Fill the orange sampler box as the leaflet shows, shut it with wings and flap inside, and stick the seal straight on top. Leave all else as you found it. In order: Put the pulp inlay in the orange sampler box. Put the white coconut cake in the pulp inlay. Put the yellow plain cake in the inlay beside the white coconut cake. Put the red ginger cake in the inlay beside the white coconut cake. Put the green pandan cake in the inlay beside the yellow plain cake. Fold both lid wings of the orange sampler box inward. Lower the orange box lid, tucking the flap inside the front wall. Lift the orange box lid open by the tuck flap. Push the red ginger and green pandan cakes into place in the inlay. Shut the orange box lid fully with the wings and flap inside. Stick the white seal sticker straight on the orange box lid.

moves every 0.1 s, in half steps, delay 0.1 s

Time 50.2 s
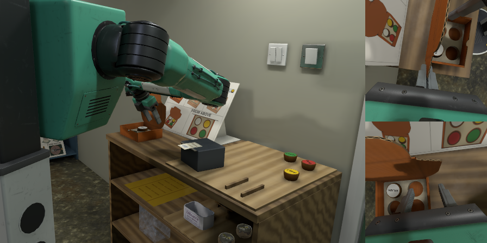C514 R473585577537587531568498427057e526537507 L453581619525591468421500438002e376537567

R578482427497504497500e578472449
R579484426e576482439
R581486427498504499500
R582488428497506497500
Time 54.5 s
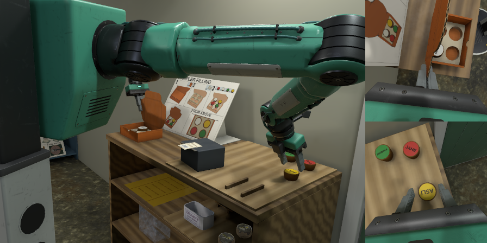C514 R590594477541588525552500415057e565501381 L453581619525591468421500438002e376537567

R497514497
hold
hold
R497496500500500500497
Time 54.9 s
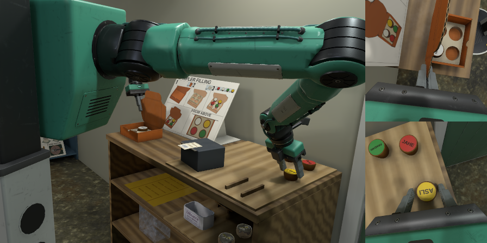C514 R590598477541588525552500415057e566502383 L453581619525591468421500438002e376537567

R497498500500500500496
R500498500500500500497
hold
R498496499501500498497
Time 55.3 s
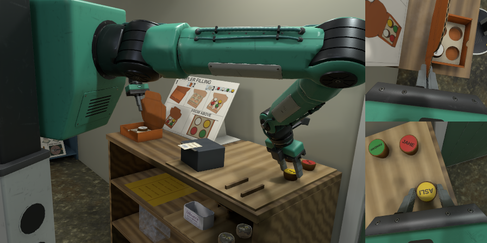C514 R590598477541588525552500415050e566502383 L453581619525591468421500438002e376537567

hold
R496498499500500500497
hold
hold
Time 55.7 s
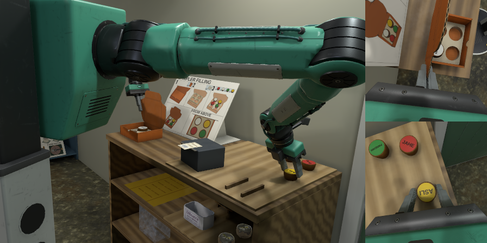C514 R590598477541588526552501415047e566502383 L453581619525591468421500438002e376537567

R498498499500500500497
hold
hold
R498498499498500499497
hold
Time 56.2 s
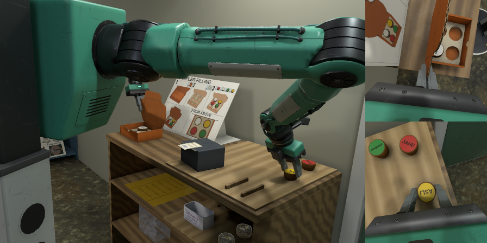C514 R590598477541588526552501415044e566502383 L453581619525591468421500438002e376537567

hold
R497472500
R493448505
R472442523
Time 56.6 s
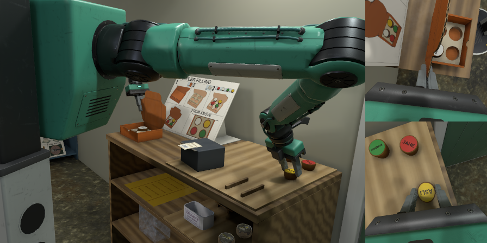C514 R590594477541588525552500415042e565501381 L453581619525591468421500438002e376537567

R450448546
R435458563500498500500
R429468571
R425474570500498500500
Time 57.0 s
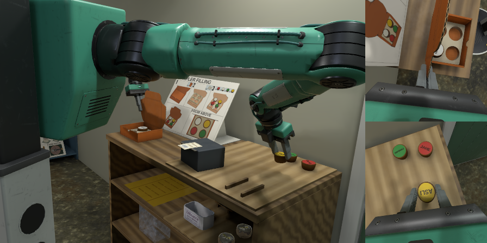C514 R581585486541588525553500415042e567503386 L453581619525591468421500438002e376537567

R422474570500496500500
R422472567
R420472566500498500500
R418474562498498499500
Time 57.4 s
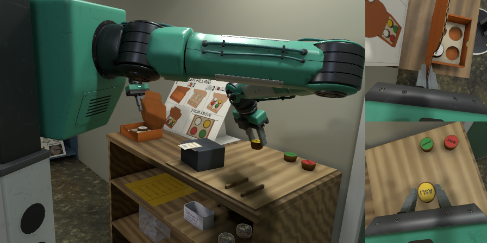C514 R563579504540588526554500416042e574512407 L453581619525591468421500438002e376537567

R415478559498496499500e511528604
R412478556e506522607
R409478554500496500500e499522609
R407484550e492522611
